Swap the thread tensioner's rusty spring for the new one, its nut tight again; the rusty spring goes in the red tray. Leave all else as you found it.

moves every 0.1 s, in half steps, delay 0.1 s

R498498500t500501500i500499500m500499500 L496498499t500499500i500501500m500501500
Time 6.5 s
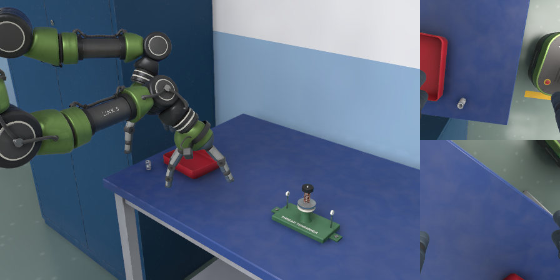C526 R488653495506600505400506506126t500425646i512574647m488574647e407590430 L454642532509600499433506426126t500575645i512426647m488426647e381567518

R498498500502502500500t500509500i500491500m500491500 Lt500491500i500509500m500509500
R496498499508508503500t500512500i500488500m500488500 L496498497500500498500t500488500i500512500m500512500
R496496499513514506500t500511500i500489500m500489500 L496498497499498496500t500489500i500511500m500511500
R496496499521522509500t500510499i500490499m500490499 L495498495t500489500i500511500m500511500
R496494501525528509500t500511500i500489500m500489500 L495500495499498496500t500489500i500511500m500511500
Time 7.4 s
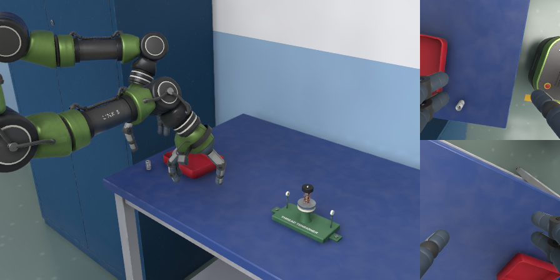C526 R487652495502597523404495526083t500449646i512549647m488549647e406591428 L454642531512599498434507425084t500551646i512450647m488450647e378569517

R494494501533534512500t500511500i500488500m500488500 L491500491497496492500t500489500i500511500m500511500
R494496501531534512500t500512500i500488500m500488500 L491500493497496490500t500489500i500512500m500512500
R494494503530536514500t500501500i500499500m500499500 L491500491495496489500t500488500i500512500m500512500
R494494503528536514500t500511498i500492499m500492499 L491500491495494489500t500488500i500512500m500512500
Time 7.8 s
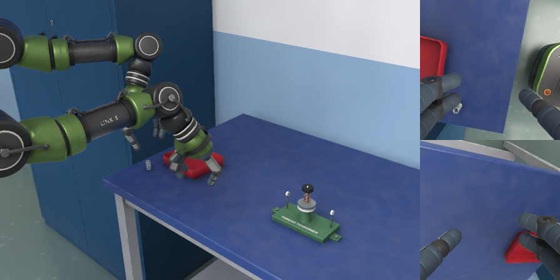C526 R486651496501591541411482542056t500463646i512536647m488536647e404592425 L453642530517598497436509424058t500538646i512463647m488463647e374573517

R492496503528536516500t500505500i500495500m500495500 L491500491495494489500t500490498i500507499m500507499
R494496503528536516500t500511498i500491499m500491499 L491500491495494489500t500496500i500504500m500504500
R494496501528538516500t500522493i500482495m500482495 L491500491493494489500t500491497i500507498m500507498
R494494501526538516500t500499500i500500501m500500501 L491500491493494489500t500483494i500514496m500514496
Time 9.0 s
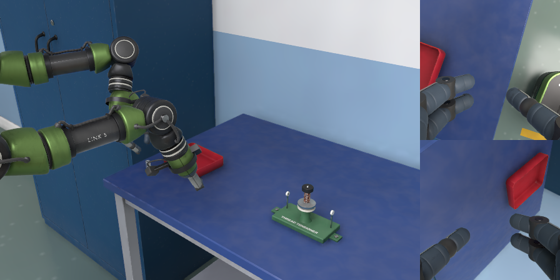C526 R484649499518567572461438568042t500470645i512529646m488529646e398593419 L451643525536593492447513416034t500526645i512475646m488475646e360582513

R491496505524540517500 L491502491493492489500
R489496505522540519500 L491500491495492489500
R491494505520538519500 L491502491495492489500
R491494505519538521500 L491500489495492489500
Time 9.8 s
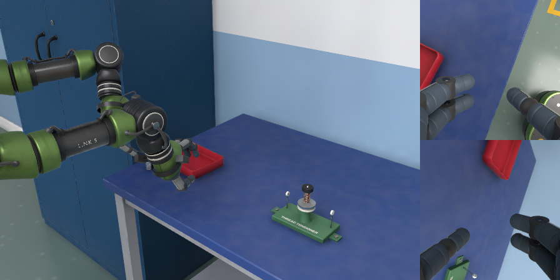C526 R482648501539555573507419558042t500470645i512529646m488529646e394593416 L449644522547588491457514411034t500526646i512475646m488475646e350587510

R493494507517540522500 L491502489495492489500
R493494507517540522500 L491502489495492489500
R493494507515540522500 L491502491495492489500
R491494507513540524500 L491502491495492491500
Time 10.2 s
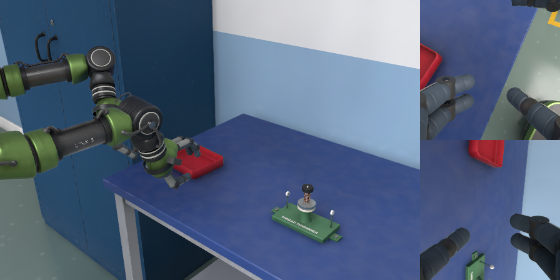C526 R482647502549554568529416545042t500470645i512529646m488529646e393593416 L448644520553584490462513409034t500526646i512475646m488475646e346589508

R491492507513540524500 L491500489493492491500
R493492507513540524500 L491500489495492491500
R493492507513538524500 L493500489495492489500
R493494505513538526500 L493502489495492489500
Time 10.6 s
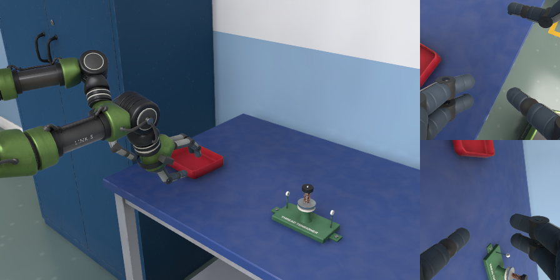C526 R481646503557556560549418530042t500470645i512529646m488529646e394593416 L447644519557581490467512407034t500526646i512475646m488475646e341590507

R493494505511540526500 L491502489495490489500
R493494507511540526500 L491500489493490491500
R493492507509540525500 L491502489493490491500
R493492507509538527500 L491502489495492491500
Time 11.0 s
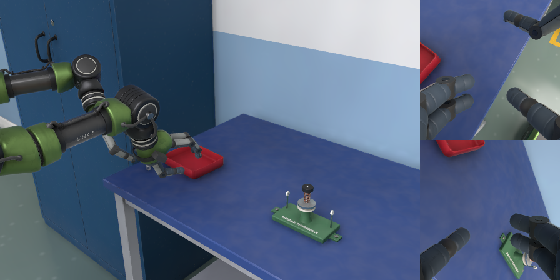C526 R480645503561561550565425511042t500470645i512529646m488529646e395593418 L446645517562578491472511405034t500526646i512475646m488475646e337591505

R493492507506538529500 L491502489495492491500
R495492507506538529500 L491500489495490491500
R493492507506538529500 L493500489495490491500
R495490507507538527500 L493502489495490491500
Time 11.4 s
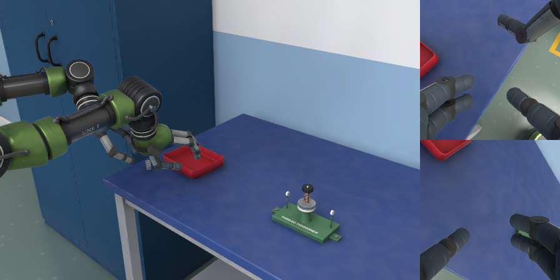C526 R479644505561569539577437492042t500470645i512529646m488529646e397593420 L445645515566574492478509403034t500526646i512475646m488475646e333592503

R493492507506538529500 L493502489495490491500
R495492507504538529500 L491500489495490491500
R495492507502538531500 L491500489493490491500
R495492505502538531500 L491500489495492491500
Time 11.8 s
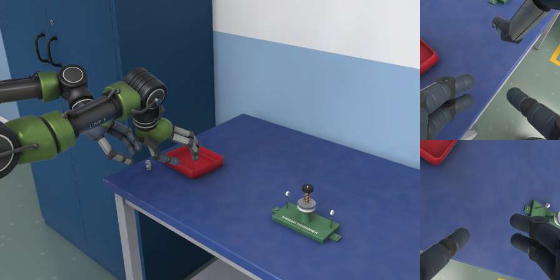C526 R479643506556578529582451472042t500470645i512529646m488529646e401592423 L444645514570571494484507402034t500526646i512475646m488475646e329593501

R495492507502538533500 L491502489495492491500
R497492506502536533500 L493502489495490491500
R497490508502536533500 L493502489495490491500
R497492506500536532500 L493500489495492493500
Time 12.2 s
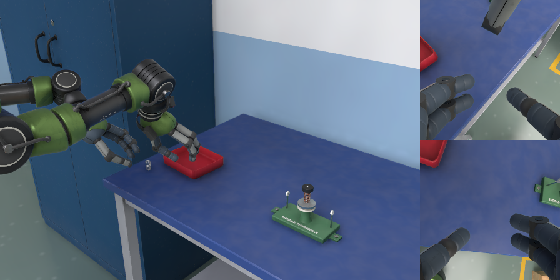C526 R478643507546587518582466454042t500470645i512529646m488529646e405591428 L443646512574567496489505401034t500526646i512475646m488475646e325593500

R497490506500536532500 L493500491495492493500
R495492505498534532500 L495500491
R497492508498534534500 L495500493497494496500
R495492507495534536500 L495500493497494496500
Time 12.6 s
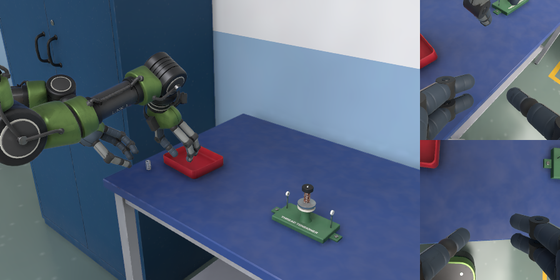C526 R477642508532594510576481438042t500470645i512529646m488529646e410589432 L443646511576564497494503400034t500526646i512475646m488475646e322593498

R497492506495534536500 L495500493497494496500
R497492506496532534500
R497494506496530532500 L497500496499496496500
R497494504497524526500 L497500496
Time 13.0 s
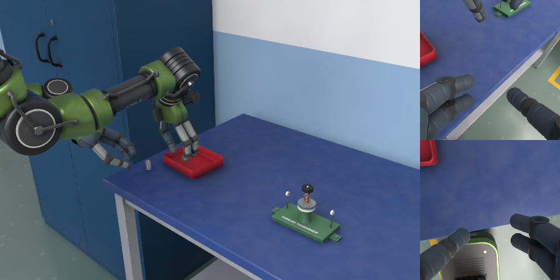C526 R476641509514599503565493424042t500470645i512529646m488529646e416587436 L442646510578563498497501400034t500526646i512475646m488475646e320593498

R498494502497518520500 L497500496498498498500
R498496502498512512500
hold
hold
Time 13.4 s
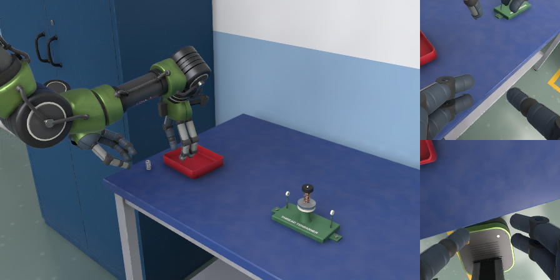C526 R476640509501600500556499417042t500470645i512529646m488529646e420585438 L442646509579562499499500400034t500526646i512475646m488475646e319593497

hold
hold
hold
R498498498
R496498497 L496498499
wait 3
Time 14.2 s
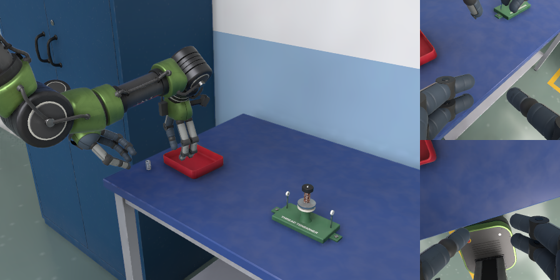C526 R476640509500600500555500416042t500470645i512529646m488529646e420585438 L442646509579562499499500400034t500526646i512475646m488475646e319593497

L498498498 B501499500
B504494500
B510486500
B517476500
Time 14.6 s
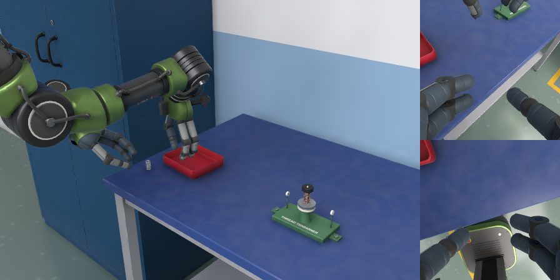C526 R477640509501600500555499416042t500470645i512529646m488529646e421585438 L443646509579561499499500400034t500526646i512475646m488475646e320593497

B523467500
B528459500
R507502495 B533453500
B536448500
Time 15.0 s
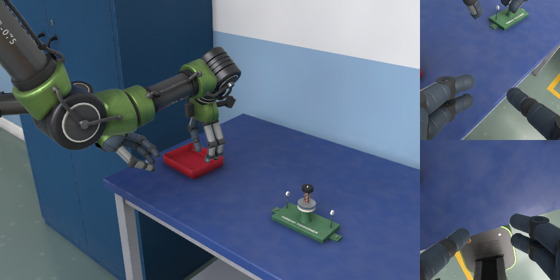C526 R495640504500600500555499416042t500470645i512529646m488529646e436585434 L461646504579562499499500400034t500526646i512475646m488475646e336593493

B538446501
B538445501
B538446500
B536449500
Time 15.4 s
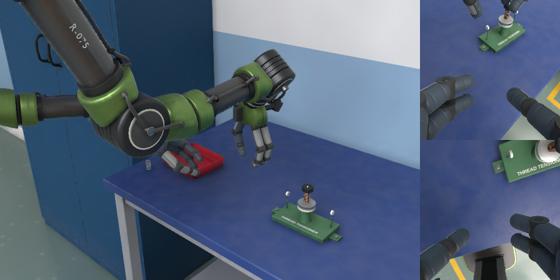C526 R522640497500600500555500416042t500470645i512529646m488529646e463585427 L488646497579562499499500400034t500526646i512475646m488475646e362593486

B533453500
B529459500
R494496501500500500500 B524466500
B518474500
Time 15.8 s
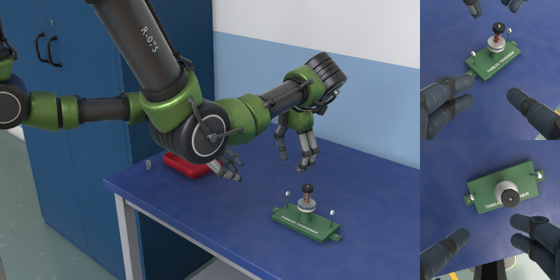C526 R546640491500600500555500416042t500470645i512529646m488529646e487585420 L512646491579562499499500400034t500526646i512475646m488475646e386593479

B511484500
B504493500
hold
hold
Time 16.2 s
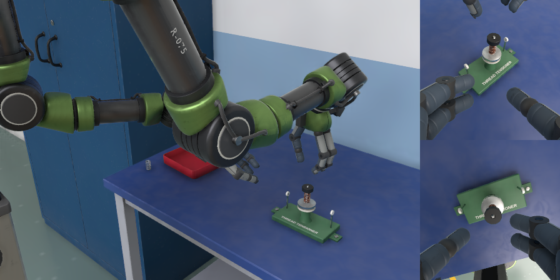C526 R552640489500600500555500416042t500470645i512529646m488529646e496585418 L518646489579562499499500400034t500526646i512475646m488475646e395593477

hold
hold
hold
hold
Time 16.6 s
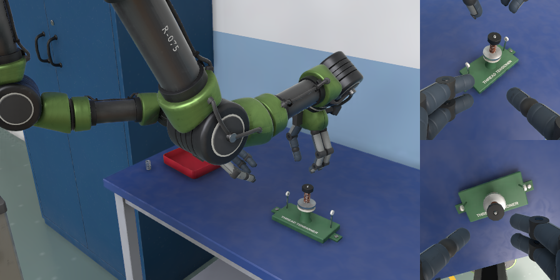C526 R551640489500600500555500416042t500470645i512529646m488529646e496585418 L517646489579562499499500400034t500526646i512475646m488475646e395593477

hold
hold
hold
hold
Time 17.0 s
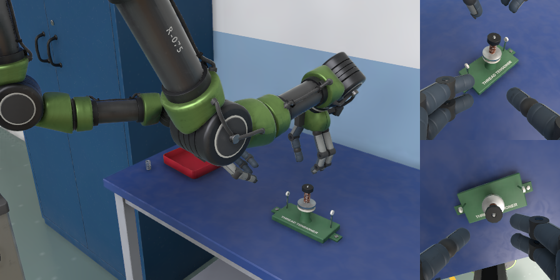C526 R552640489500600500555500416042t500470645i512529646m488529646e496585418 L518646489579562499499500400034t500526646i512475646m488475646e395593477

hold
hold
R500502498500506500500
R498504498500514500500
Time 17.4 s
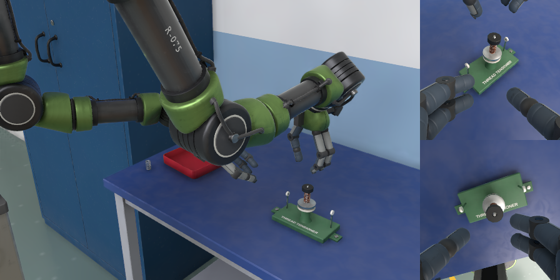C526 R552640489500600500555500416042t500470645i512529646m488529646e496585418 L518646489579562499499500400034t500526646i512475646m488475646e395593477

R498508498500526500500
R498512498500534500500
R498514498500542500500
R499518496500546500500
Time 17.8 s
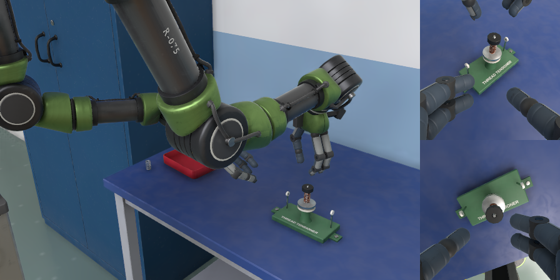C526 R552642489500600500542500409042t500470645i512529646m488529646e494585417 L518646489579562499499500400034t500526646i512475646m488475646e395593477

R500518498500548498500
R500518498500550498500
R500518498500550498500
R501516496502550500500
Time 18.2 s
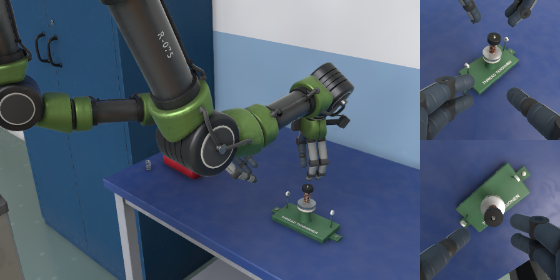C526 R552645489500600499515499401042t500470645i512529646m488529646e491587414 L518646489579562499499500400034t500526646i512475646m488475646e395593477

R499518496502548500500
R498518498500548500500
R500518498500548498500
R500518498500548498500
